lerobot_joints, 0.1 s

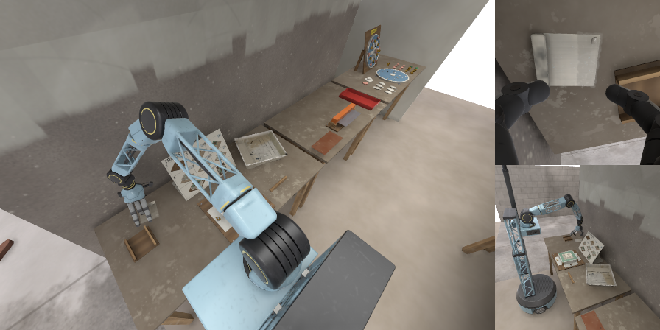R joints 2 70 29 80 -37 40 -124, 785 236 106, -4 7 -100, -96 27 6, 66, tips 0 -45 170, 30 124 157, 0 44 174, -30 123 159. Torso joints 784. Base. Head -43 50. Camera -4 150 1081, 47 -44 -77, -68 -73 0
{"j1.pos": 1.9, "j2.pos": 70.3, "j3.pos": 29.4, "j4.pos": 80.1, "j5.pos": -37.1, "j6.pos": 40.3, "j7.pos": -124.3, "grip.pos": 43, "thumb_x.pos": 0.0, "thumb_y.pos": -44.6, "thumb_z.pos": 169.9, "index_x.pos": 30.3, "index_y.pos": 124.3, "index_z.pos": 156.8, "middle_x.pos": 0.0, "middle_y.pos": 44.4, "middle_z.pos": 173.7, "ring_x.pos": -30.3, "ring_y.pos": 122.8, "ring_z.pos": 158.7, "t1.pos": 784.1, "forward.pos": 0.0, "left.pos": 0.0, "turn_left.pos": 0.0, "pan.pos": -42.9, "tilt.pos": 50.0}

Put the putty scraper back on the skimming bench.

{"j1.pos": -1.4, "j2.pos": 64.5, "j3.pos": 27.5, "j4.pos": 89.4, "j5.pos": -37.7, "j6.pos": 36.1, "j7.pos": -117.0, "grip.pos": 55, "thumb_x.pos": 0.0, "thumb_y.pos": -56.6, "thumb_z.pos": 175.9, "index_x.pos": 30.3, "index_y.pos": 123.6, "index_z.pos": 157.5, "middle_x.pos": 0.0, "middle_y.pos": 54.4, "middle_z.pos": 177.7, "ring_x.pos": -30.3, "ring_y.pos": 124.7, "ring_z.pos": 157.0, "t1.pos": 784.0, "forward.pos": 0.0, "left.pos": 0.0, "turn_left.pos": 0.0, "pan.pos": -42.8, "tilt.pos": 50.0}
